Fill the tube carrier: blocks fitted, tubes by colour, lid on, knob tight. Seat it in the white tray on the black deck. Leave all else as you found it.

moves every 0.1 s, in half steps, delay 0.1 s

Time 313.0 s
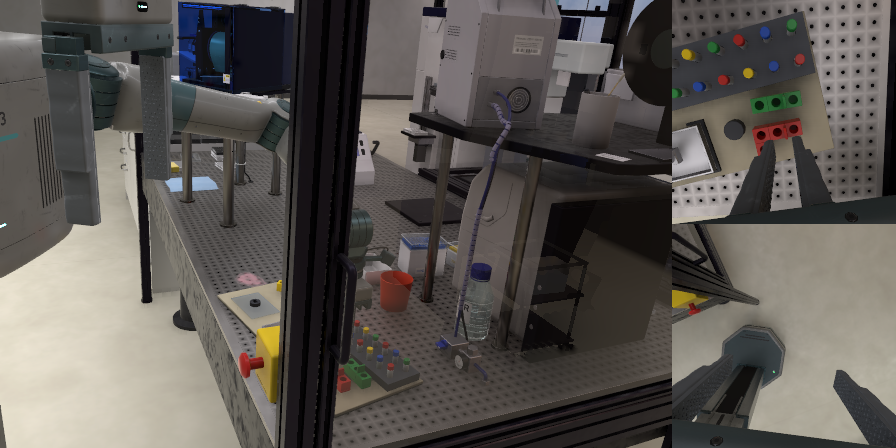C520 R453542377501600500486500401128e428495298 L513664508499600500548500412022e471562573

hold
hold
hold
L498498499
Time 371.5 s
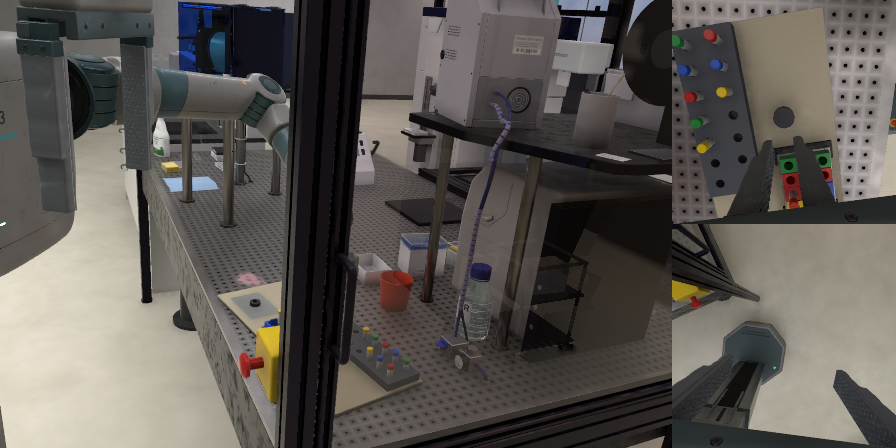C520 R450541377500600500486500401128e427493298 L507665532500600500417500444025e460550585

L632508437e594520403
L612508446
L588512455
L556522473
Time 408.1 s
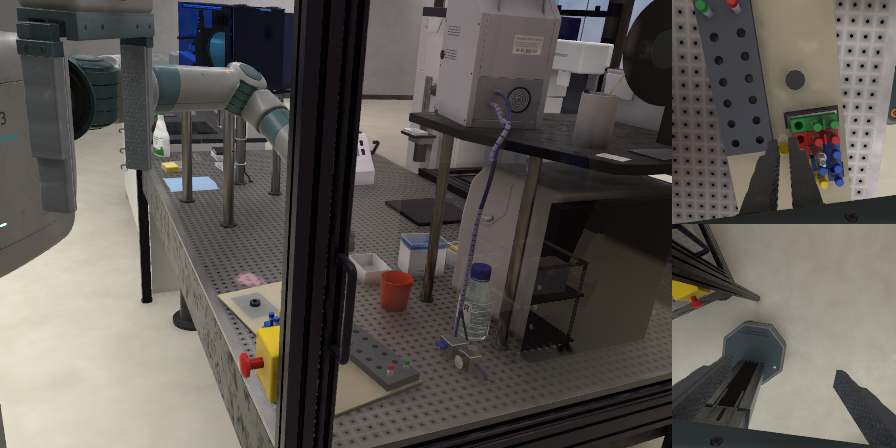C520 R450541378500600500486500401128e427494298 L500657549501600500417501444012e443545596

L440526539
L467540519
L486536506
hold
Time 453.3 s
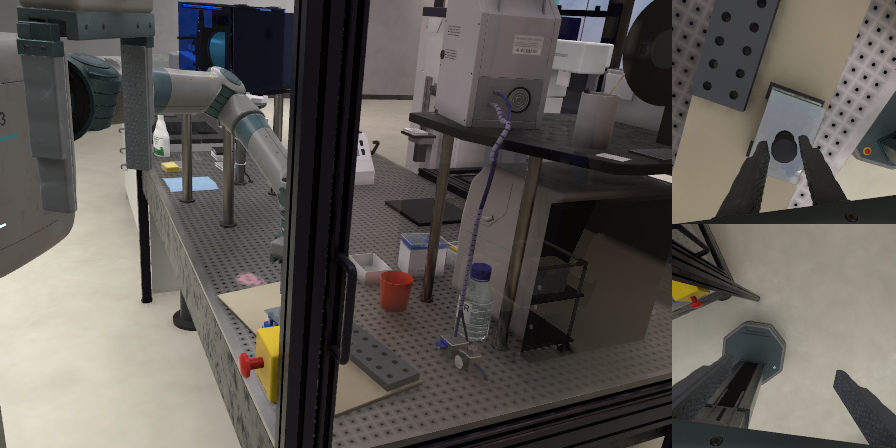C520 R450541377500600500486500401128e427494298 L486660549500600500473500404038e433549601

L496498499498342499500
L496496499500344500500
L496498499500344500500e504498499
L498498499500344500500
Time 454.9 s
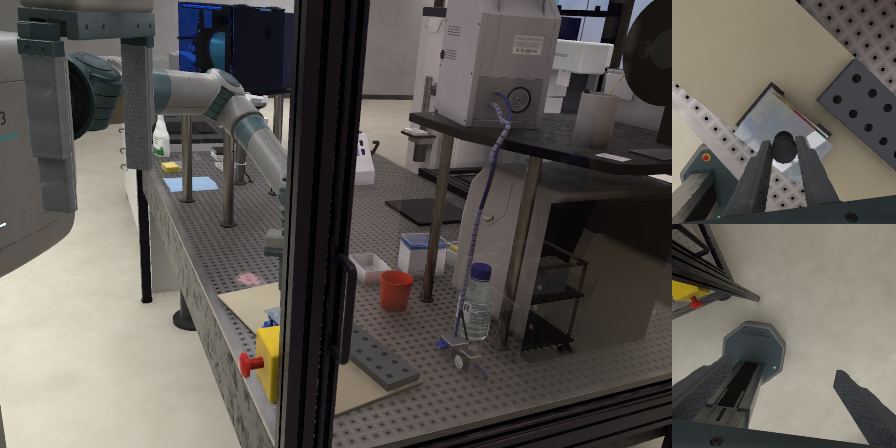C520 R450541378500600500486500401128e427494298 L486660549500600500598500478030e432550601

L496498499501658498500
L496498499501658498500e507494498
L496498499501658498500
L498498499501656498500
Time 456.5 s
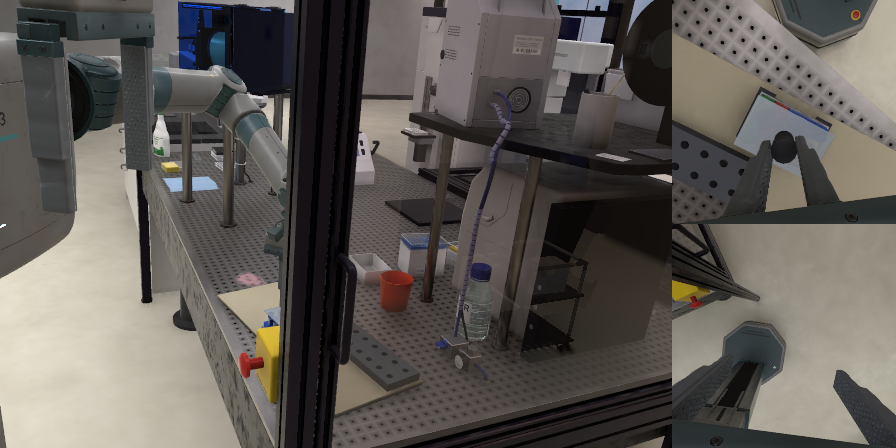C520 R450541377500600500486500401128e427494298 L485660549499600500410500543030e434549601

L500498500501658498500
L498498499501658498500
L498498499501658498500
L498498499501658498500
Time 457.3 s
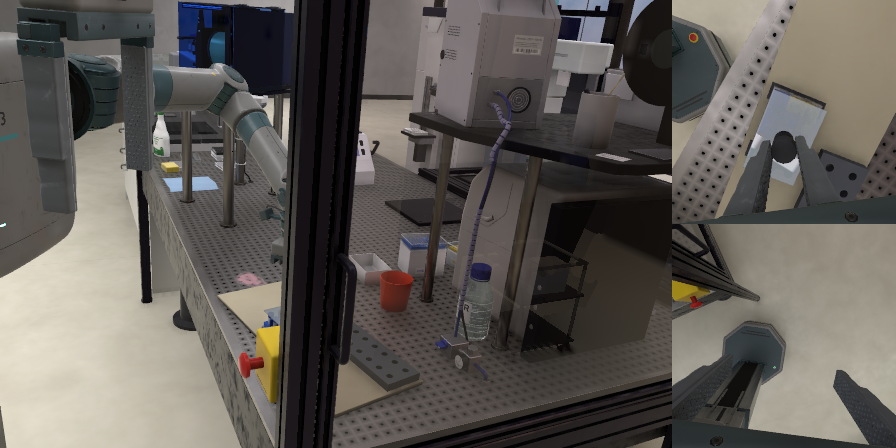C520 R450541377500600500486500401128e427494298 L485660549500600500549500587030e435547600

hold
hold
hold
hold
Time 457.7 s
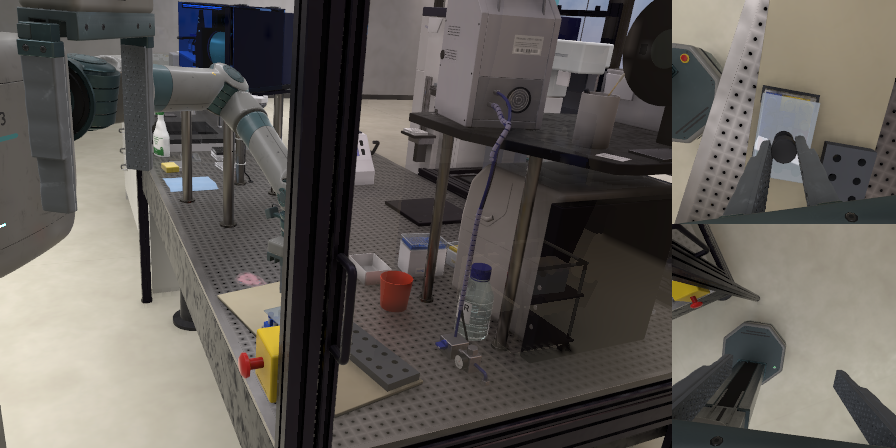C520 R450541377500600500486500401128e427494298 L485660549500600500561500580030e435547600

L498498499500454500510
L498496499500406500508
L498496499500368500500
L498498499500352500500
L498498499501346498500e502498501
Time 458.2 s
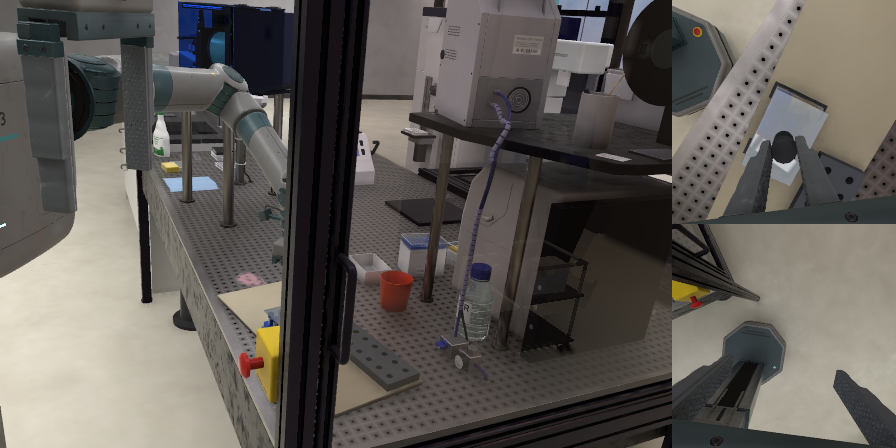C520 R450541377500600500486500401128e427494298 L485660549500600500528500596030e434548600

L498498499501344498500
L499496498499342498500
L499498498498342499500
L499498498498342499500
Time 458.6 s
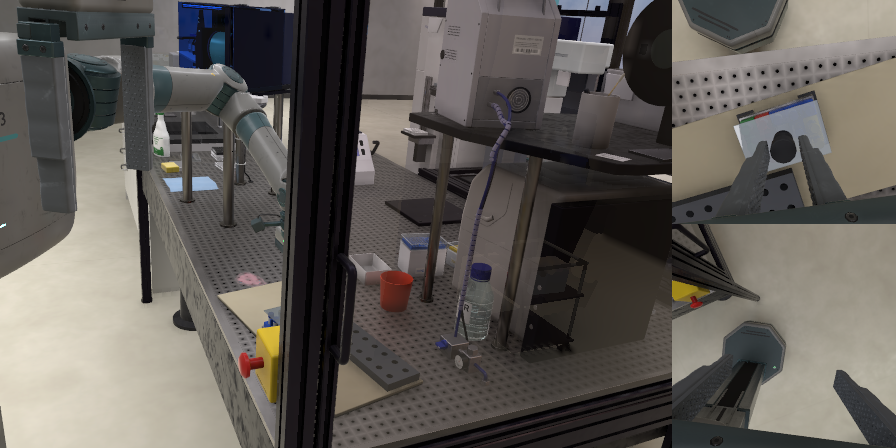C520 R450541377500600500486500401128e427494298 L485660549500600500448500586038e434548600

L498498499500342500500
L498498499500344500500
L496498499500344500500e502504499
L496498499498344499500
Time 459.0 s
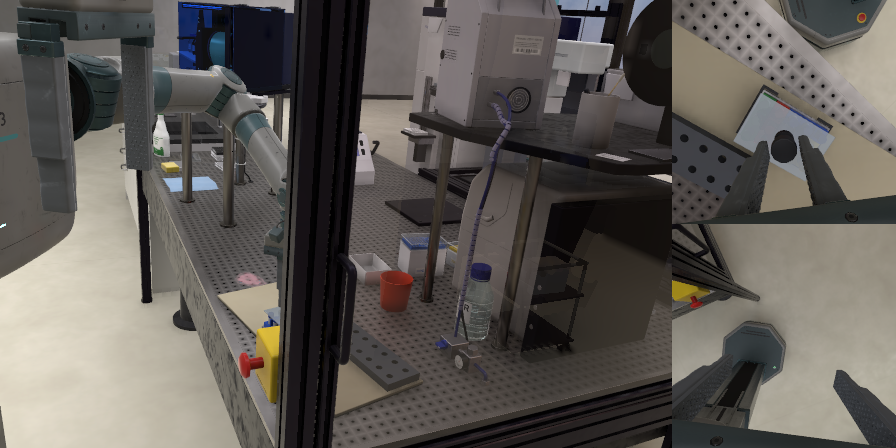C520 R450541377500600500486500401128e427494298 L486660549500600500400500508038e433549601

L499496498498342499500
L498498499498342499500
L496498499500342500500e507498498
L498498499500342500500
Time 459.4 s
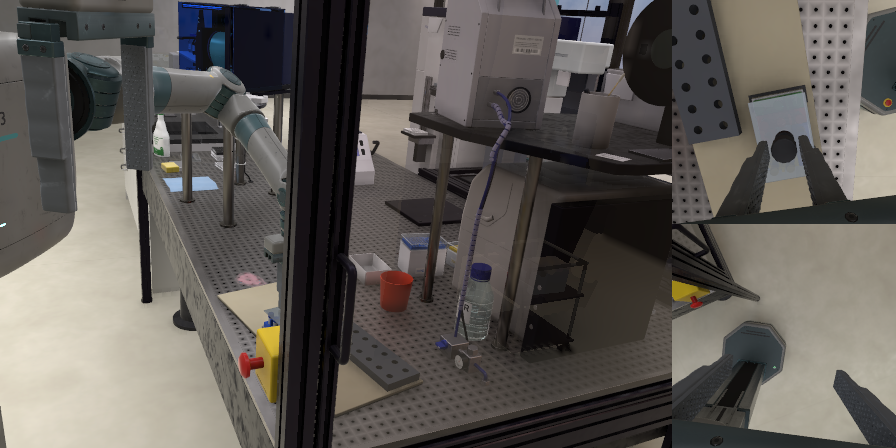C520 R450541377500600500486500401128e427494298 L486660549500600500421500439038e433549601

L499498498498342499500
L499498498498342499500
L496498499498344499500
L498496499498344499500
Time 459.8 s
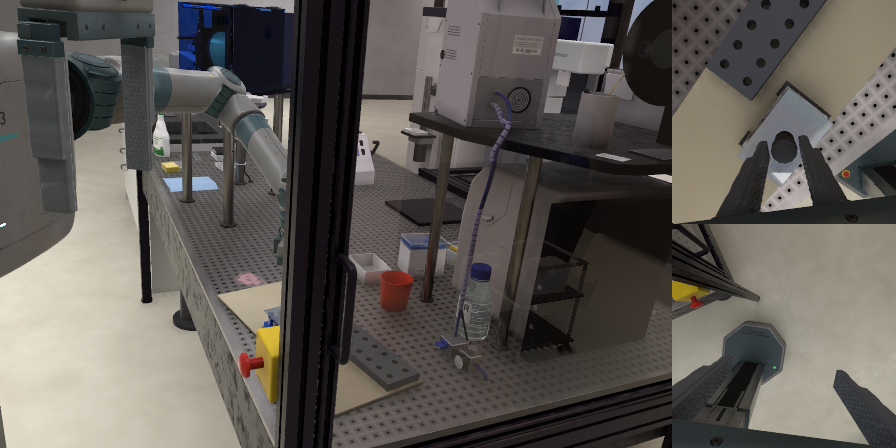C520 R450541377500600500486500401128e427494298 L486660549501600500504500400038e433549601

L496498499498344499500
L498498499498342499500
L499498498498342499500
L498498499499342502500e504500499
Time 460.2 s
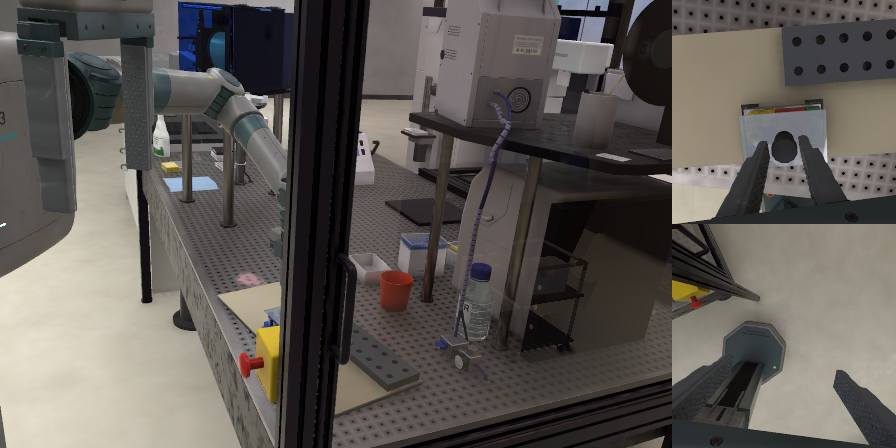C520 R450541378500600500486500401128e427494298 L485660549501600500570500429038e432550601

L498498499499342502500
L498498499500344500500
L496498499500376500500
L496498499501424498462
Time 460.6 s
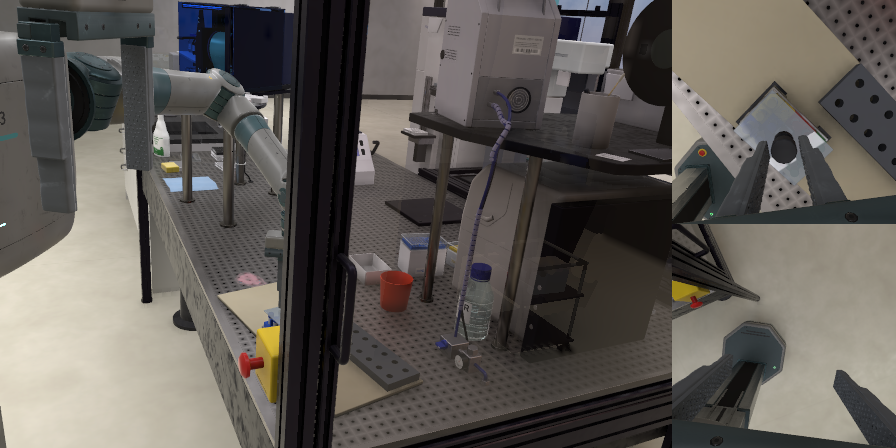C520 R450541377500600500486500401128e427494298 L486660549500600500599500515038e432551601

L496498499500496500500
L499498498500566500500
L499498498500614500500
L499498498501640498500e507494498
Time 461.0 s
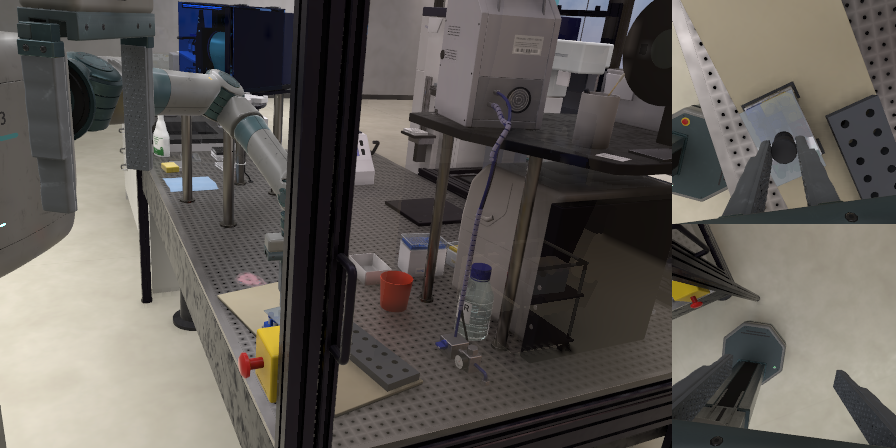C520 R450541378500600500486500401128e427494298 L485660549500600500597500525031e432551601

L499498498500650500500
L497498497500654500500
L497498497500656500500
L497498497500656500500
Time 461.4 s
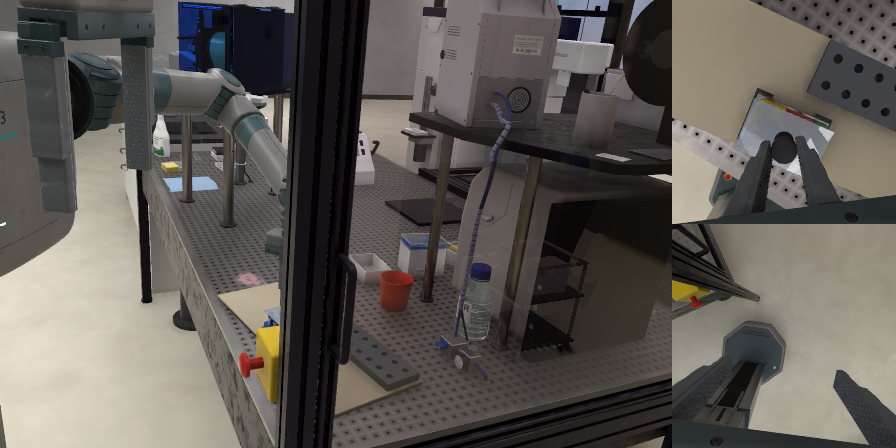C520 R450541378500600500486500401128e427493298 L486660549500600500581500442031e433550601

L496498499500656500500
L496498499500656500500
L496498499500656500500e507496498
L496498499501656498500
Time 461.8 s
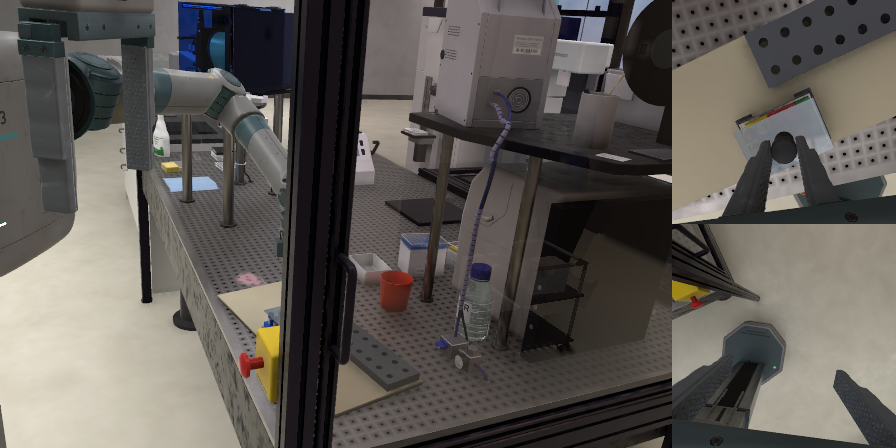C520 R450541377500600500486500401128e427493298 L486660549500600500511500401031e433550601

L496498499501656498500
L498498499501656498500
L498498499501656498500
L498498501502654499500e507496498
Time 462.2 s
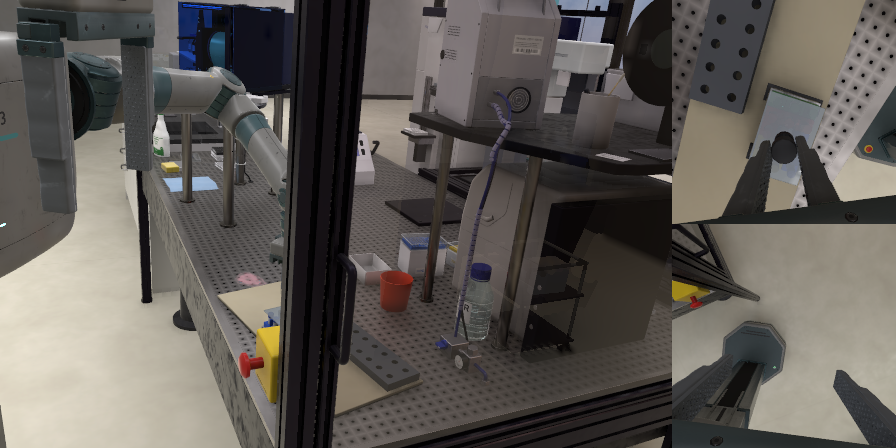C520 R450541377500600500486500401128e427494298 L486660549500600500434500425031e433549601

L498498501502650499500
L498498501502614499500
hold
L498496501501532498500
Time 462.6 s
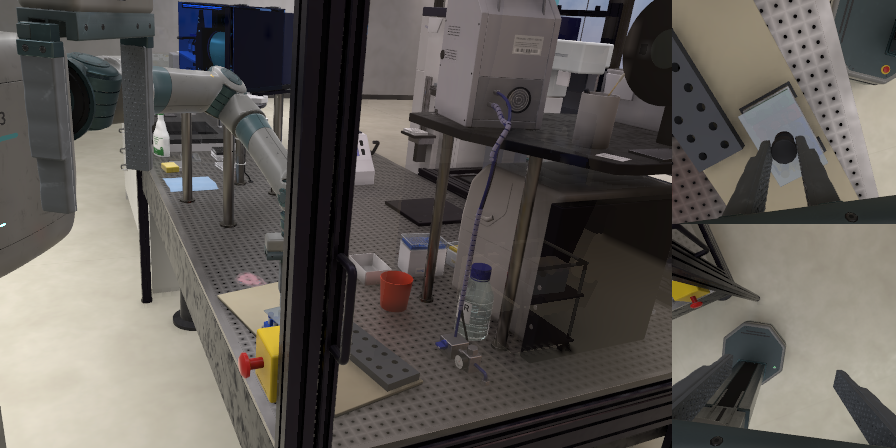C520 R450541377500600500486500401128e427494298 L485661549500600500401500483031e434549600

hold
hold
hold
L500498500
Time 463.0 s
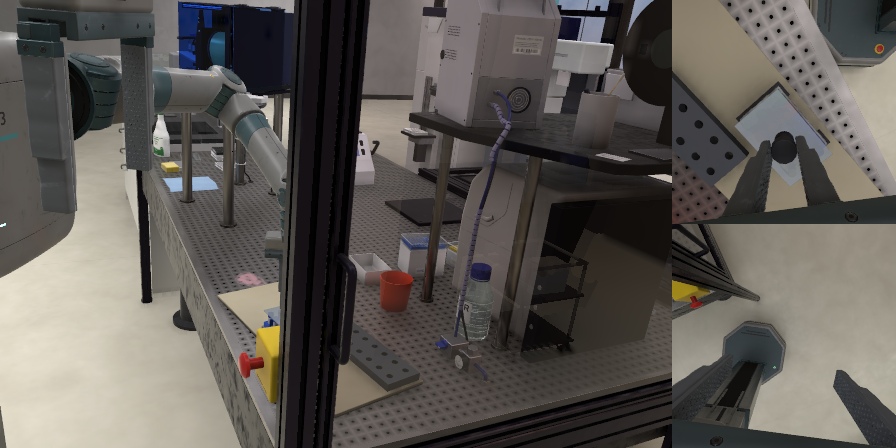C520 R450541377500600500486500401128e427494298 L485660549500600499400500497031e433549601

L500498500502506499500
L500498500502540499500
L500498500501582498500
L498496499501618498500
L498496499500632500500e509494497
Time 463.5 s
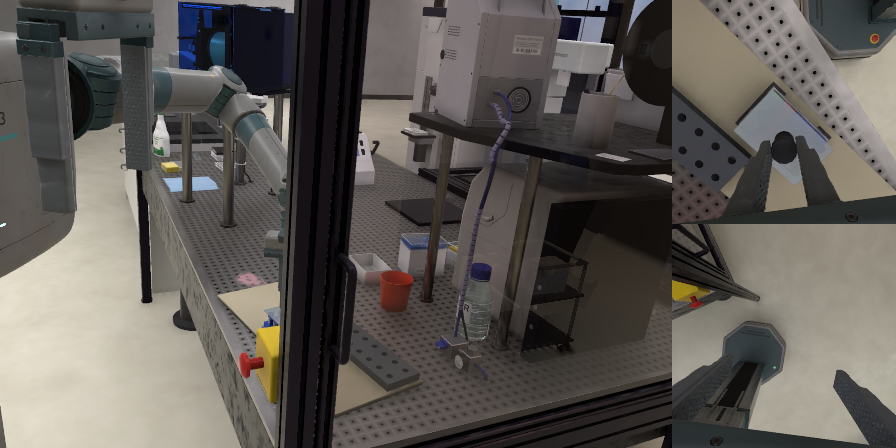C520 R450541377500600500486500401128e427494298 L485661549500600500401500513031e434549601

L498496499500606500500
hold
hold
L497498497501514498500
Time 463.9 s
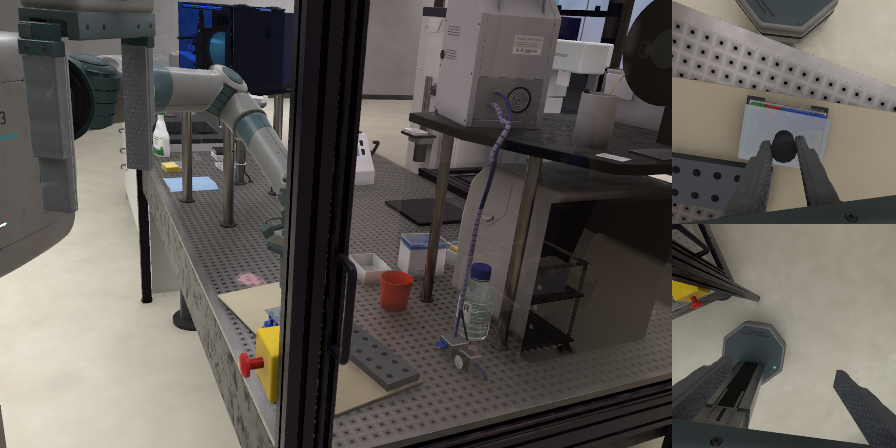C520 R450541378500600500486500401128e427494298 L486660549500600500423500564030e434548600

hold
hold
L497498497500504500500
L497496497
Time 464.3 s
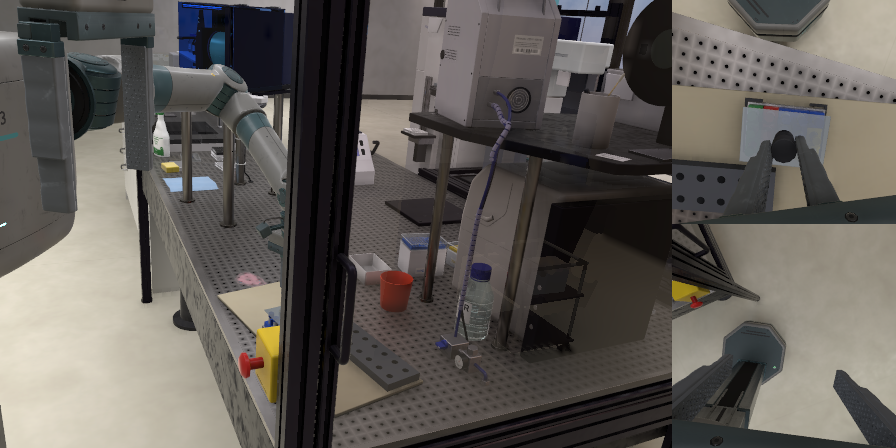C520 R450541378500600500486500401128e427493298 L486660549500600500426500568030e434548600

L497490497500502500500
L497480497
L497460497500500500500
L497438497
L496424499500492500500
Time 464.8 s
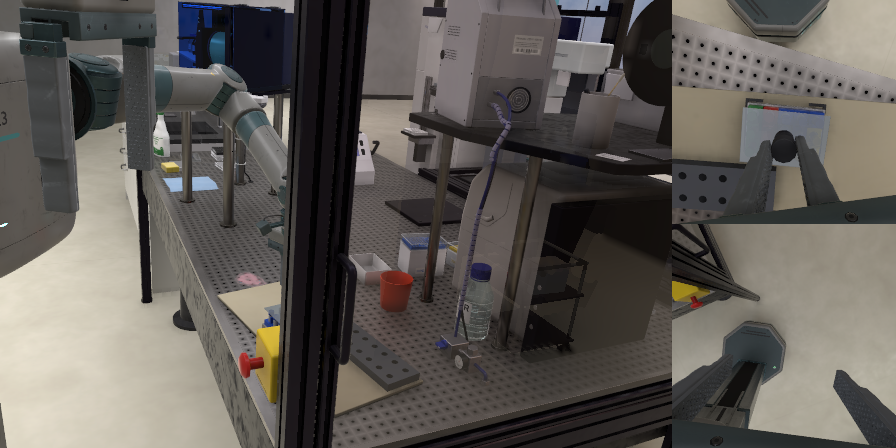C520 R450541378500600500486500401128e427494298 L486658549500600500427500568030e433547601

L496414499500480500500
L501394498500466500500
L502372499500452500500
L507348496501442498500
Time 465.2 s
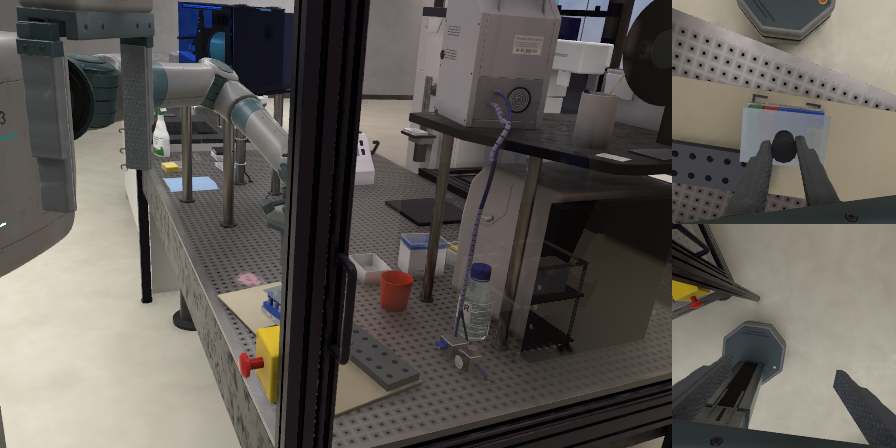C520 R450541378500600500486500401128e427494298 L486644549500600500420500559030e429544603

L507334496501434498500
L512326493500432500500
L514324494498430499500
L521324492498430499500
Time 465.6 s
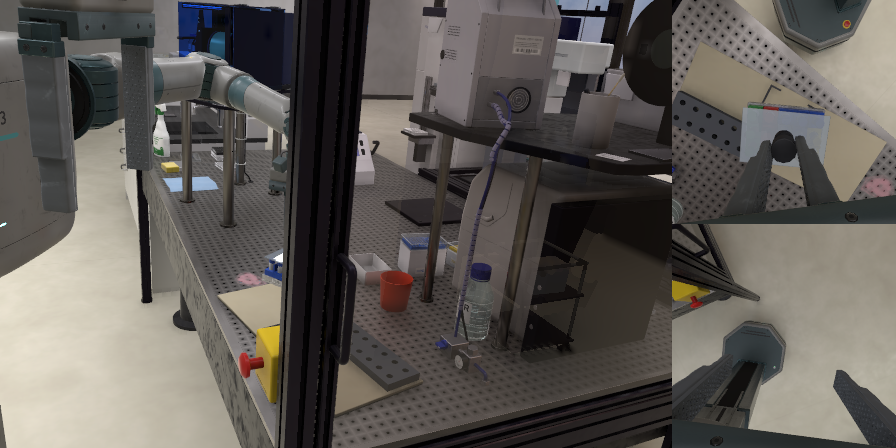C520 R450541378500600500486500401128e427494298 L487620549500600500404500529030e424541604

L525324493500430500500
L532324491500430500500e544464484
L536324490500430500500e554458481
L541326487501428498500e564450475
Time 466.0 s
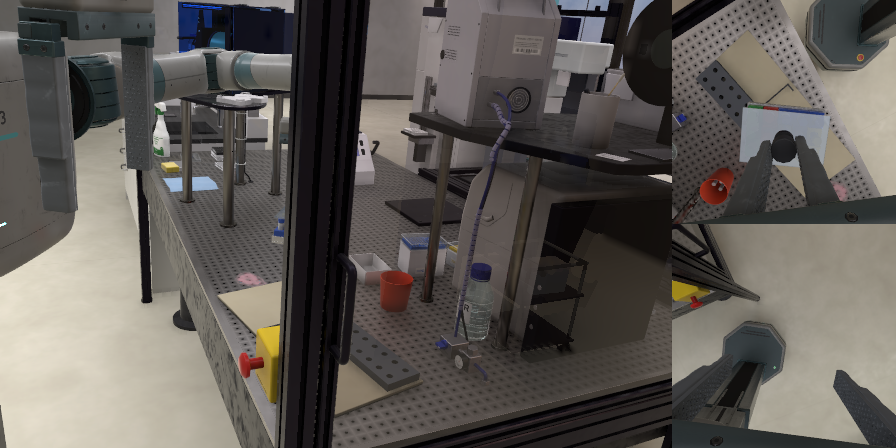C520 R450541378500600500486500401128e427493298 L493590548499600500401499487030e429535603

L546326487501428498500e572448469
L548326485501430498500e575442464
L553328484501430498500e577434458
L553334484501432498500e573420453
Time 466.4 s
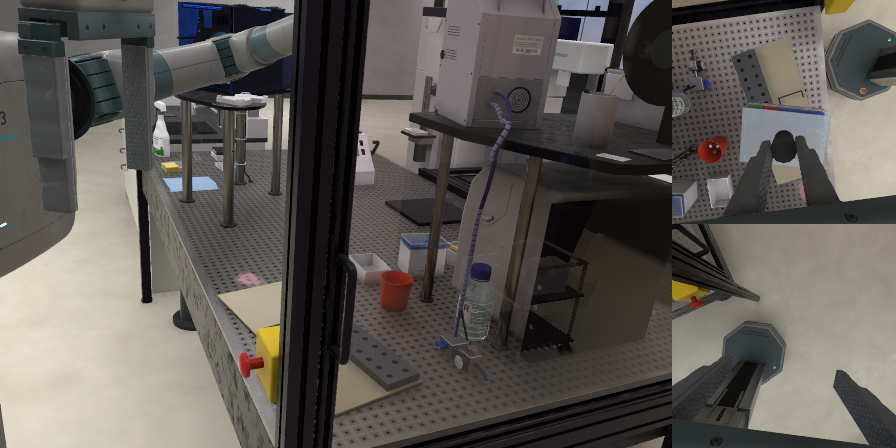C520 R450541378500600500486500401128e427494298 L499567547500600500411500455030e437529599

L550342486501434498500e560406451
L539364487501444498500e542408456
L528388490501456498500e525416464
L516424494501472498500e514440475
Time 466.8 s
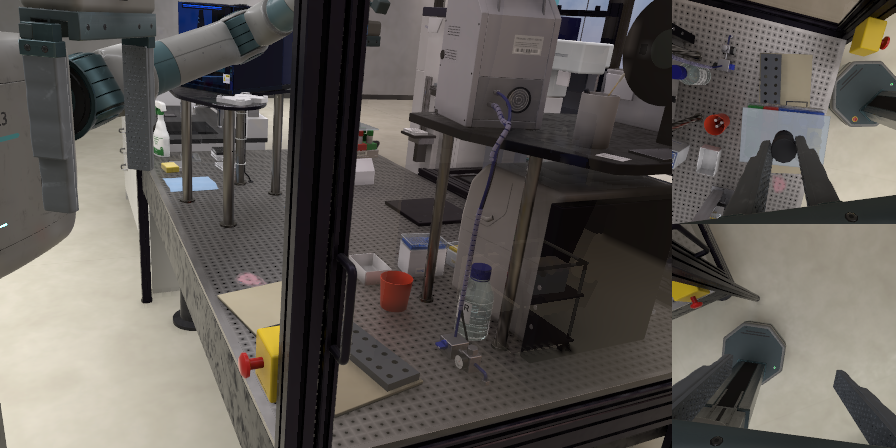C520 R450541377500600500486500401128e427494298 L508543545500600500433500426030e447513591

hold
hold
hold
hold
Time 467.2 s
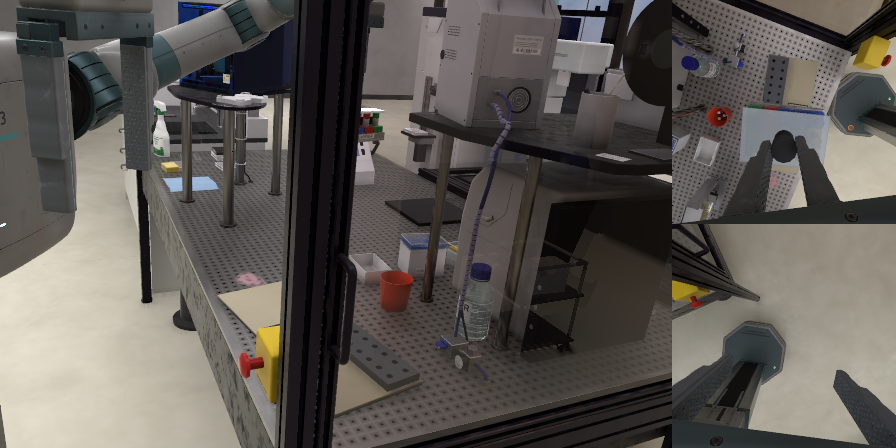C520 R450541377500600500486500401128e427493298 L509538545500600500438500422030e447509590

L497494497
hold
hold
L495494494
L493494494
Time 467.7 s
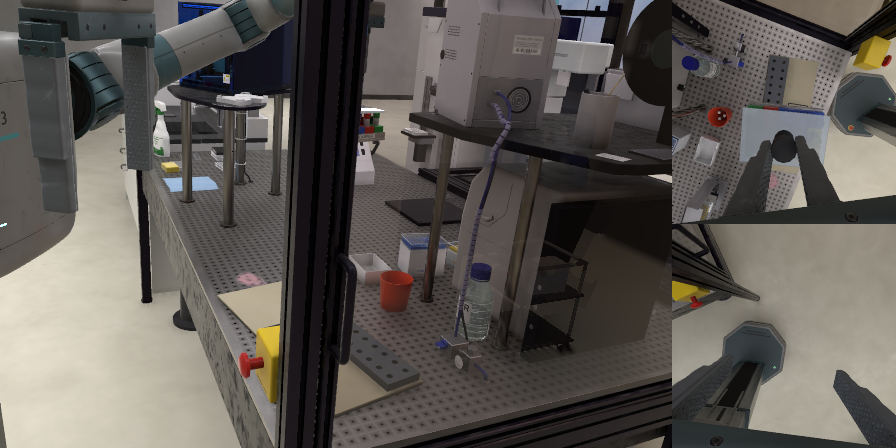C520 R450541378500600500486500401128e427493298 L509538545500600500438500422030e447509590

hold
hold
hold
hold
B499503501
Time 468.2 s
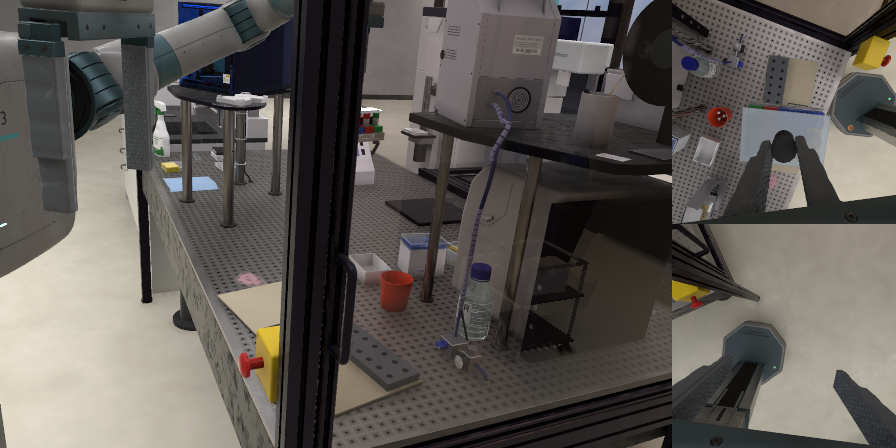C520 R450541378500600500486500401128e427493298 L509538544500600500438500422030e448509590

B497509504
B493517508
B490526512
B486534516
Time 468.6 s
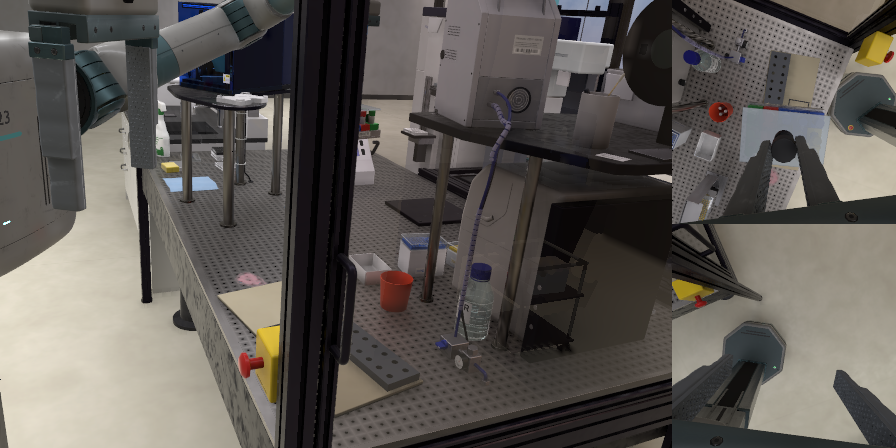C520 R450541384500600501488501401128e428493306 L505538552500600501440501420030e443509598

B484541519
B481547522
B479553525
B476557527
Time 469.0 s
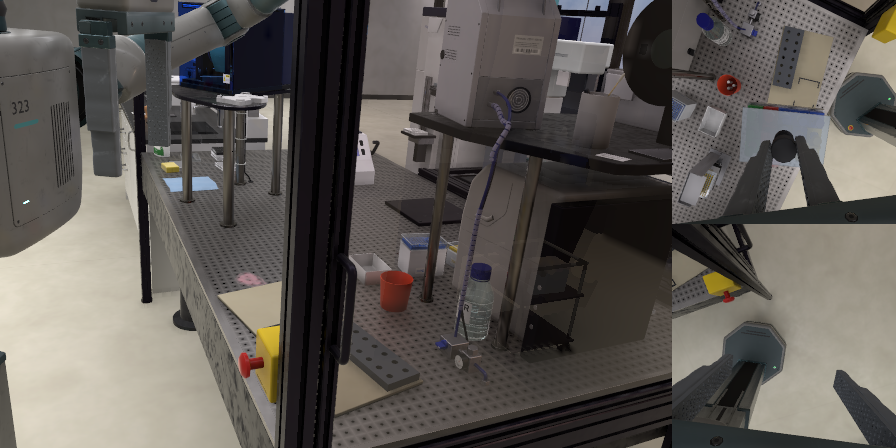C520 R448541408500600500494500400128e431493324 L494538578500600500444500417030e432509616

L496494499 B475561529
B474563530
B473565531
B472566532
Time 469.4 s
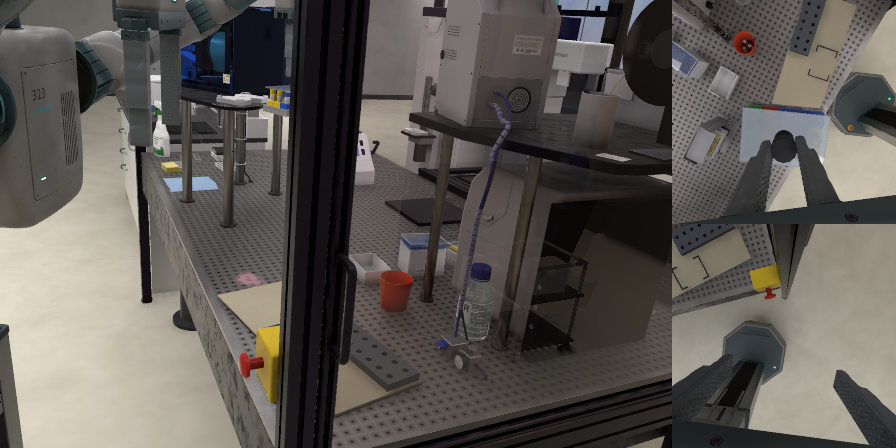C520 R444541442500600500502500400128e434493356 L475538616500600500451500413030e410509647

B473566532
B474564530
B475561529
B476557527
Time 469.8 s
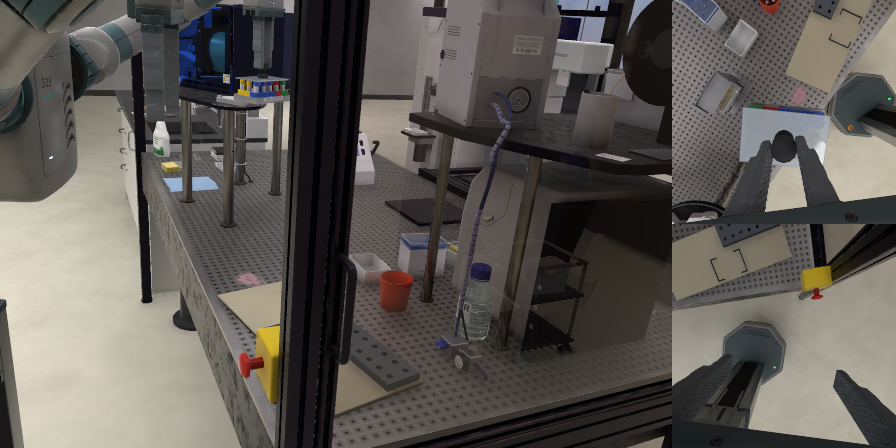C520 R434540483500600500513500401128e433493400 L448538659500600500461500408030e377509686

B478553525
B481547522
B484541520
B487534516
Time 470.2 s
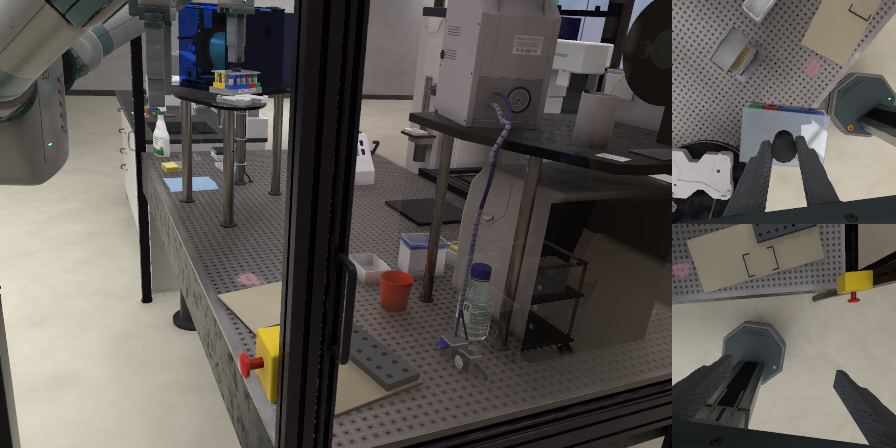C520 R426540506500600500519500402128e431494420 L429538683501600500466500406030e359509703

B490526512
B493518509
B496510505
hold
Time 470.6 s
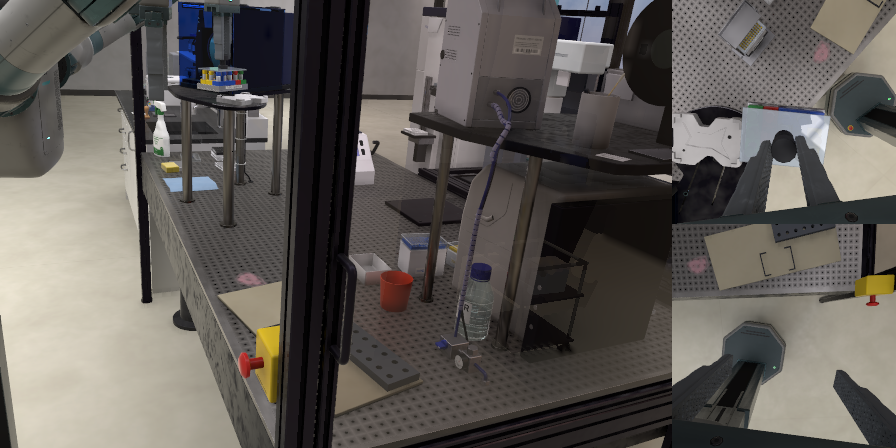C520 R422540519500600500522500402128e429494436 L418538696500600500470500405030e345508716

hold
hold
hold
hold
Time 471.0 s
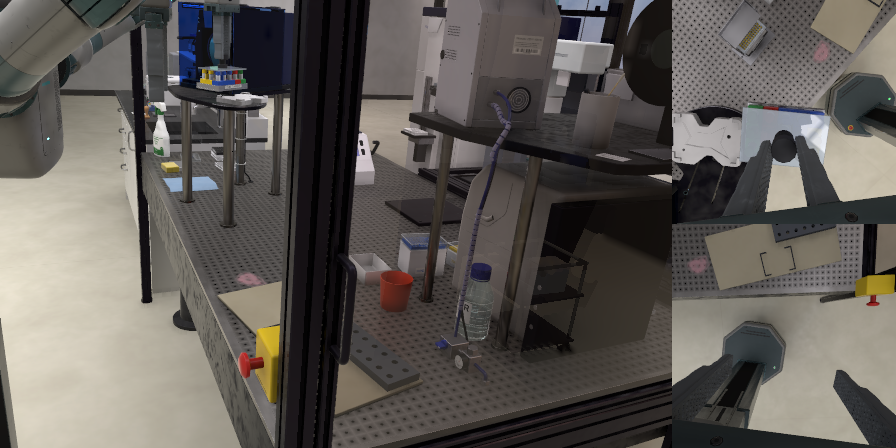C520 R423541518500600500522500402128e429494436 L419538694500600500469500405030e345509716

hold
hold
hold
hold
